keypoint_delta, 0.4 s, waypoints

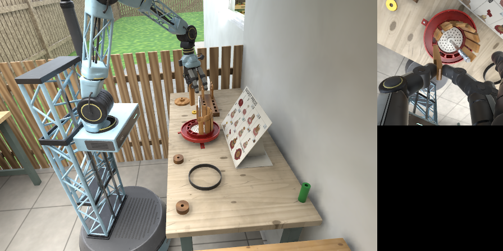R -12 516 1231, 5 100 -7, 55 -8 -83, 3, tips 0 -16 175, 30 94 176, 0 10 178, -30 95 176. Base. Camera 829, -3 54 84, 100 6 0

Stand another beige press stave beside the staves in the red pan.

R501597501501500495496500502t500513494i500500500m500479490r500500500 B500500500
